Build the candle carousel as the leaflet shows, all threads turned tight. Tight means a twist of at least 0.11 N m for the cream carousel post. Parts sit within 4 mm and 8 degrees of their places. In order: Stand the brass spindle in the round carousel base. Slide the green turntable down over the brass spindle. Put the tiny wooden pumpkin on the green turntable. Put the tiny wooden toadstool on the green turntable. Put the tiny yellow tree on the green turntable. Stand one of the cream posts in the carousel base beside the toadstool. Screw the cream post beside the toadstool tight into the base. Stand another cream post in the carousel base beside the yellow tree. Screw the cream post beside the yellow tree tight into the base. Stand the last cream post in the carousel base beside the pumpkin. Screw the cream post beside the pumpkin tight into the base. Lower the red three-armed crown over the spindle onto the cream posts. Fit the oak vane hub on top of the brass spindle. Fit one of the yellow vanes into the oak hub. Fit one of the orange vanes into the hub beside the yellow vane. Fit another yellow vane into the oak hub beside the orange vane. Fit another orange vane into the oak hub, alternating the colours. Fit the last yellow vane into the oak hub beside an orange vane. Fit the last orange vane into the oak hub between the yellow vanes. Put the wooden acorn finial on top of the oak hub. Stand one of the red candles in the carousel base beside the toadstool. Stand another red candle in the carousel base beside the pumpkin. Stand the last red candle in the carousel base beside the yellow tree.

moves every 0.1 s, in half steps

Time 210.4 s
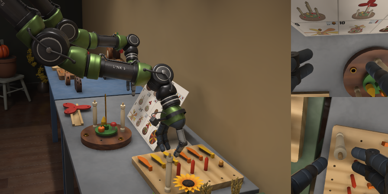C519 R524632490500600500438500578034t500474645i512525647m488525647e431550491 L488630644500600497519497402075t500547645i512454647m488455647e411555620

R496536497
R496528499
R496522499
hold
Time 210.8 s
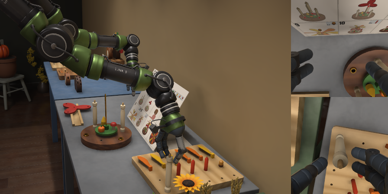C519 R524637490500600500438500579034t500474645i512525647m488525647e434547491 L488630644500600497519497402075t500547645i512454647m488455647e411555620

hold
R496498497
Rt500504500i500495500m500495500
Rt500505500
Ri500495500m500495500
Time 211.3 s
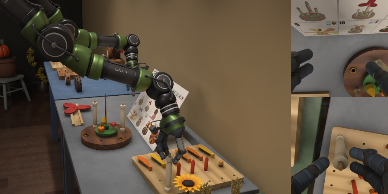C519 R524637490500600500438500578026t500478645i512522647m488521647e434546491 L488630644500600497519497402075t500547645i512454647m488455647e411555620

Rt500505500i500495500m500495500
Rt500505500i500495500m500495500
Rt500505500i500495500m500495500
Rt500505500i500495500m500495500
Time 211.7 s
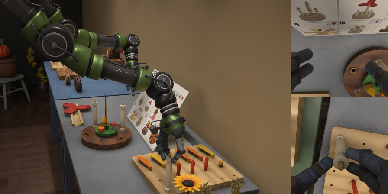C519 R524637490500600500438500579016t500483645i512517647m488516647e434546491 L488630644500600497519497402075t500547645i512454647m488455647e411555620

Rt500505500i500494500m500495500
Rt500499500i500499500m500494500
Rt500504498i500496498m500497498
Rt500508496i500494497m500495497
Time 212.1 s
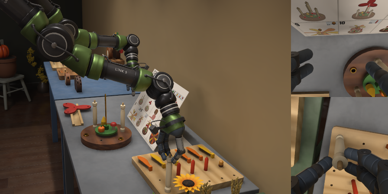C519 R524637490500600500438500579014t500483646i512515647m488513647e434546491 L488630644500600497519497402075t500547645i512454647m488455647e411555620

Rt500511496i500493497m500495497
Rt500508497i500495498m500496498
Ri500494498m500495498
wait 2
R496488499t500508497m500494498
R496478499i500493498
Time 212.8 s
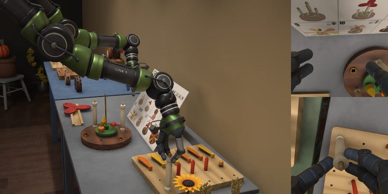C519 R524637490500600500438500579013t500484645i512515647m488514646e434547491 L488630644500600497519497402075t500547645i512454647m488455647e411555620

R496472501500498500500
R491472507500494500500
R478476521500484502500i500492497m500493498
R467480537500476502500t500509497
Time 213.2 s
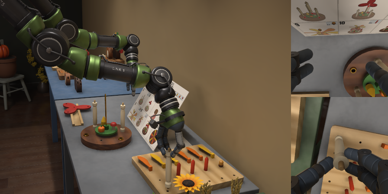C519 R523633492500600500435500576013t500485645i512515647m488514646e429551491 L488630644500600497519497402075t500547645i512454647m488455647e411555620

R453484553498468502500
R442486569500462502500
R431488582500458502500m500493497
R428488589500458500500
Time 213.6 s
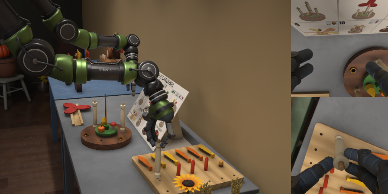C519 R513630503499600499420499560013t500485645i512515647m488514647e417559493 L488630644500600497519497402075t500547645i512454647m488455647e411555620

R427490593500458500500t500510497i500491497m500492497
R429490596502458502500
R431492598502458502500
R432492600502456502500
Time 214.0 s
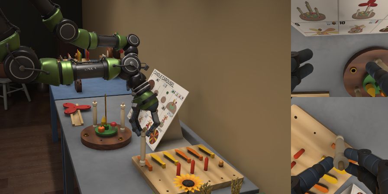C519 R501628521498600499407499537012t500485645i512515647m488514646e405565496 L488630644500600497519497402075t500547645i512454647m488455647e411555620

R432494600502456502500
R432496600504458503500
R433498596504458503500
R431500596502458502500
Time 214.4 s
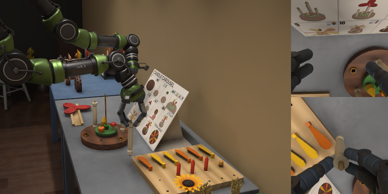C519 R489628539497600499401498511012t500485645i512515647m488514646e398567498 L488630644500600497519497402075t500547645i512454647m488455647e411555620

R431500594502456502500
R431500594502456500500
R432500592502456500500
R430502590502458500500
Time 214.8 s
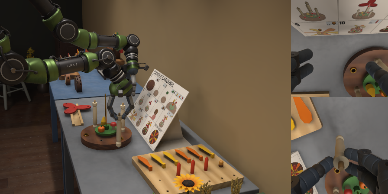C519 R477628556497600498401497483012t500485645i512515647m488514646e393568500 L488630644500600497519497402075t500547645i512454647m488455647e411555620

R430502588504458499500
R429504585504458499500
R432506578504460499500
R438508569502464498500
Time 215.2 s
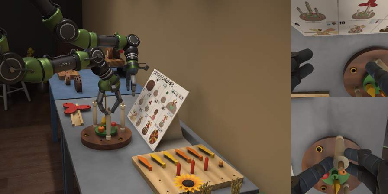C519 R465629572499600499409498458012t500485645i512515647m488514646e389569503 L488630644500600497519497402075t500547645i512454647m488455647e411555620

R448510556502470498500
R458510544502476498500
R473508526
R486504510502494500500
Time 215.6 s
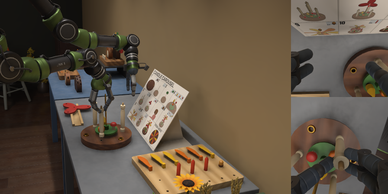C519 R457631581500600500417500444012t500485645i512515647m488514646e388569504 L488630644500600497519497402075t500547645i512454647m488455647e411555620

hold
R498498498
hold
hold
R498502498
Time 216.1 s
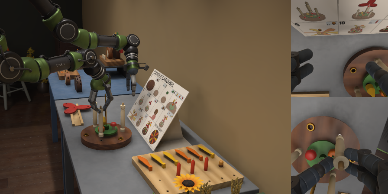C519 R456631582499600500417500444012t500485645i512515647m488514646e387569504 L488630644500600497519497402075t500547645i512454647m488455647e411555620

R500506500498500500500
R500508500
R500508500
R498504498498500500500
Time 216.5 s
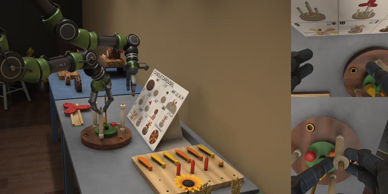C519 R457633582499600499417499444012t500485645i512515647m488514646e388568505 L488630644500600497519497402075t500547645i512454647m488455647e411555620

hold
hold
hold
R498500498
R499502496
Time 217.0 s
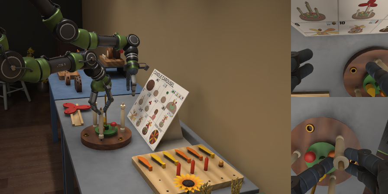C519 R457633582500600498417499444012t500485645i512515647m488514646e388568505 L488630644500600497519497402075t500547645i512454647m488455647e411555620

R499504496
R496508497
R496510497
R498508498
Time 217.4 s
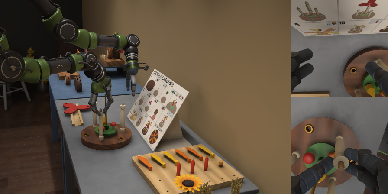C519 R457635581499600498417498444012t500485645i512515647m488514646e388568505 L488630644500600497519497402075t500547645i512454647m488455647e411555620

R498504498
R496498497
hold
R498498498
hold
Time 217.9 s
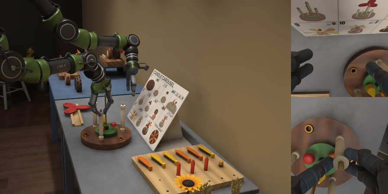C519 R457635582499600498417499444012t500485645i512515647m488514646e388568505 L488630644500600497519497402075t500547645i512454647m488455647e411555620

hold
hold
R499498496502512500500t500506498i500495498m500496499
R499498496504526499500t500501500i500499500m500499500
R499498496504548499500t500499500i500501500m500501500
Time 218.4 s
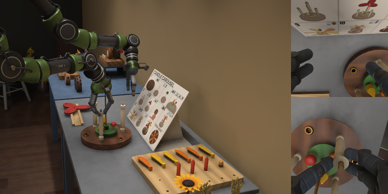C519 R457635581500600500412500452014t500484646i512515647m488514647e388568505 L488630644500600497519497402075t500547645i512454647m488455647e411555620

R501498496502568498500
R501498496500590500500
R501498496500606500500
R500496498500616500500
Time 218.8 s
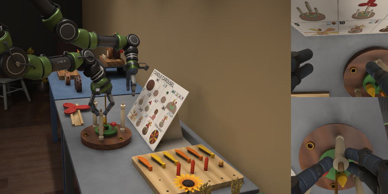C519 R457635581499600501400499507016t500483646i512516647m488516647e390566510 L488630644500600497519497402075t500547645i512454647m488455647e411555620

R499498496500618498500m500498499
R499498496498620498500t500502499m500497499
R497498495498618500500t500499500i500502500m500499499
R496498497498606500500
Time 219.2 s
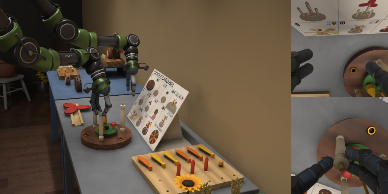C519 R457635581500600501430500572017t500483645i512517647m488516647e396560522 L488630644500600497519497402075t500547645i512454647m488455647e411555620

R496498497500584500500t500496500i500505500m500502499
R498498498500526500500t500496500i500504500m500503499
R498498498500464500500t500497500m500503500
R498498498500412500500i500501500
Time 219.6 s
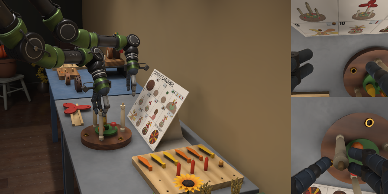C519 R457635581500600500437500578024t500479645i512521647m488519646e399557525 L488630644500600497519497402075t500547645i512454647m488455647e411555620

R498496498500386500500m500502501
R501496496500374500500
R500496498500370498500
R502498500500368498500
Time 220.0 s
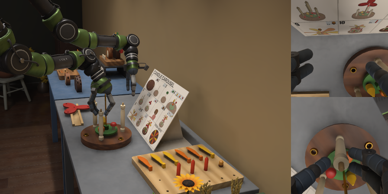C519 R457635581499600500401499511024t500479645i512521647m488520647e391565514 L488630644500600497519497402075t500547645i512454647m488455647e411555620

R502498502500370498500t500501500i500499500m500499500
R500498500502384498500t500504499i500496499m500497499
R498498500502408498500t500503500i500496500m500497500
R498500498502468498500t500505499i500496499m500496499
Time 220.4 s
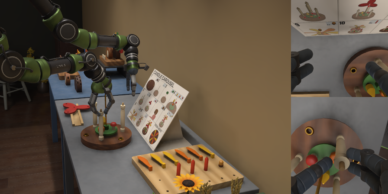C519 R457635581499600500415499448019t500482645i512518646m488518646e388568506 L488630644500600497519497402075t500547645i512454647m488455647e411555620

R497500495500532498500t500513495i500489497m500489497
R499498496500586500500t500503499i500497499m500498499
R500496498500614500500t500509497i500493498m500493498
R501496496500628498500t500514494i500491496m500490496
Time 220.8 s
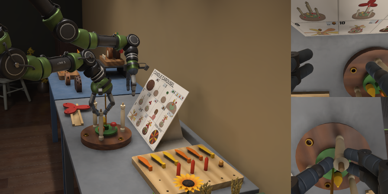C519 R457635581499600500400499496013t500485644i512515646m488516646e389567509 L488630644500600497519497402075t500547645i512454647m488455647e411555620

R499496496500632498500
R499496496500632498500t500513495i500490497m500489496
R497496495498630500500t500509497i500493498m500492498
R496496497498618500500t500503499i500498499m500497499
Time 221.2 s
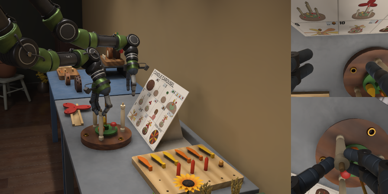C519 R457635581500600501428499569012t500485644i512514646m488516646e395561521 L488630644500600497519497402075t500547645i512454647m488455647e411555620

R496498497498594500500t500499500i500501500m500501500
R496498499498532500500t500498500i500502500m500502500
R498498500500468502500t500498500i500502500m500503500
R498498498500414502500m500502500
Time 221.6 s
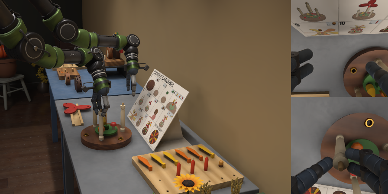C519 R457635581500600500437500578018t500482645i512517646m488518646e399557526 L488630644500600497519497402075t500547645i512454647m488455647e411555620

R499496496500386500500i500501500m500501500
R501496496500372498500
R500496498500370498500
R502498500500370498500
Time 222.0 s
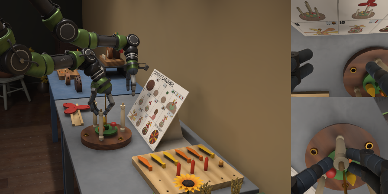C519 R457635581499600500401499511018t500482644i512517646m488519646e391565514 L488630644500600497519497402075t500547645i512454647m488455647e411555620

R500500502500372498500t500498501i500501501m500501501
R500500500502384498500m500500501
R498498500502406498500t500501501i500498501m500497501
R498498498502468498500t500503499i500498499m500497499
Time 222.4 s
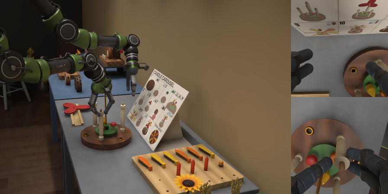C519 R457635581499600500415500447019t500482645i512517647m488518647e388568506 L488630644500600497519497402075t500547645i512454647m488455647e411555620

R497500495500532500500t500512496i500491497m500491497
R499498496500586500500t500503499i500497499m500496499
R500498498500614500500t500507498i500494499m500493498
R501496496500628498500t500511496i500492498m500490497
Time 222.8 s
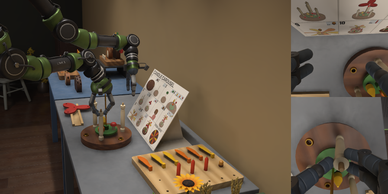C519 R457635581499600500400499495013t500484645i512514646m488516646e389567509 L488630644500600497519497402075t500547645i512454647m488455647e411555620

R499496496500632498500i500492497
R499496496498632498500t500510496m500491497
R497496495498630500500t500506498i500495498m500494498
R497498495498618500500t500502499i500498499m500498499
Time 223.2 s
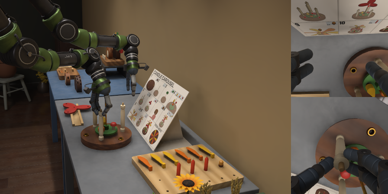C519 R457635581500600501428499569013t500485645i512514646m488515646e395561521 L488630644500600497519497402075t500547645i512454647m488455647e411555620

R496498497498594500500t500499500i500501500m500501500
R496498497498532500500t500498500i500502500m500502500
R498498498500468502500t500497500i500504500m500503500
R498498498500414502500i500503500m500503500
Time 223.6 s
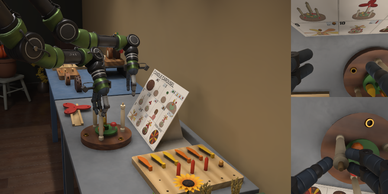C519 R457635581500600500437500578018t500482645i512517646m488518646e399557526 L488630644500600497519497402075t500547645i512454647m488455647e411555620

R500496498500386500500t500498500
R500496498500374500500i500502500
R500496498500370498500t500498500m500501500
R500498500500368498500m500501500
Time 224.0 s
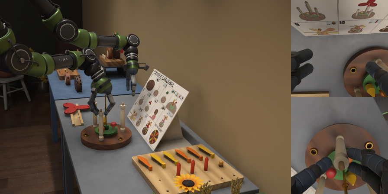C519 R457635581499600500401499511022t500480645i512519646m488519646e392564514 L488630644500600497519497402075t500547645i512454647m488455647e411555620

R500500500502370498500m500500501
R500500500502384498500t500504499i500497499m500496499
R498498498502408498500t500501501i500498501m500497500
R498498498502468498500t500503501i500497501m500496500
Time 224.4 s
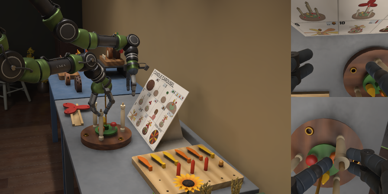C519 R457635581499600500415499447019t500481645i512518646m488517646e388568506 L488630644500600497519497402075t500547645i512454647m488455647e411555620

R496500497500532500500t500501500i500499500m500498499
R498498498500586500500t500512496i500491497m500490497
R500498498500614500500t500519491i500485494m500484494
R501496496500628498500t500513494i500491496m500489496
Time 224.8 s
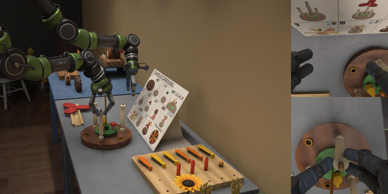C519 R457635581499600500400499495012t500485644i512514645m488514645e389567509 L488630644500600497519497402075t500547645i512454647m488455647e411555620

R501496494498632498500t500508497i500495498m500493498
R499496494498632498500
R497496495498630498500t500506498i500496499m500495498
R496498497498618498500t500502499i500498499m500498499
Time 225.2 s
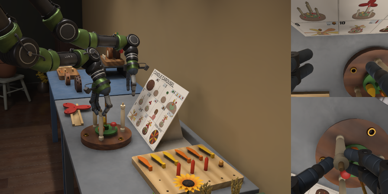C519 R457635581500600501428500569013t500485644i512515645m488514646e396560521 L488630644500600497519497402075t500547645i512454647m488455647e411555620

R496498497498598500500t500500499i500499500m500500499
R496498497500562500500t500500499i500499500
R496498497500530500500t500501500i500499500m500499500
Ri500499500m500499500
